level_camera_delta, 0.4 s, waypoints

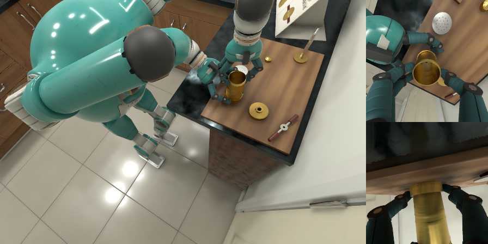R 115 553 382, 71 54 -45, 59 -10 80, 65, tips 0 -38 145, 12 36 148, -12 52 147. L 118 474 380, 1 100 0, 100 -1 -1, 48, tips 0 33 146, 12 -32 147, -12 -32 147. Base. Camera 1407, -10 89 44, 99 11 0

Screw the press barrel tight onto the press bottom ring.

R500500500500500500485t500511498i500484498m500500500 L500503500500590500483t500468488i500525492m500525492
